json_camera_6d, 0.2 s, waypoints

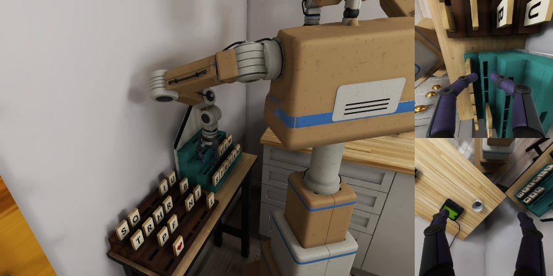R 431 -340 1187, 6 86 51, -98 14 -12, 126, tips 0 -74 146, 0 74 147. L -1 106 1200, -6 83 56, -88 -31 36, 22, tips 0 20 146, 0 -19 147. Base. Camera 1646, -6 -86 -51
{"right": {"position": [0.431, -0.340, 1.187], "rotation": [0.177, 0.493, -0.852, -0.982, 0.144, -0.120], "gripper": 0.126, "thumb": [0.000, -0.074, 0.146], "index": [0.000, 0.074, 0.147]}, "left": {"position": [-0.001, 0.106, 1.200], "rotation": [-0.468, 0.475, -0.745, -0.882, -0.306, 0.359], "gripper": 0.022, "thumb": [0.000, 0.020, 0.146], "index": [0.000, -0.019, 0.147]}, "base": [0.000, 0.000, 0.000]}

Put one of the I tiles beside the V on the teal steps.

{"right": {"position": [0.431, -0.340, 1.187], "rotation": [0.177, 0.493, -0.852, -0.982, 0.143, -0.121], "gripper": 0.126, "thumb": [0.000, -0.074, 0.146], "index": [0.000, 0.074, 0.147]}, "left": {"position": [-0.022, 0.141, 1.166], "rotation": [-0.468, 0.475, -0.745, -0.882, -0.303, 0.361], "gripper": 0.023, "thumb": [0.000, 0.020, 0.146], "index": [0.000, -0.019, 0.147]}, "base": [0.000, 0.000, 0.000]}
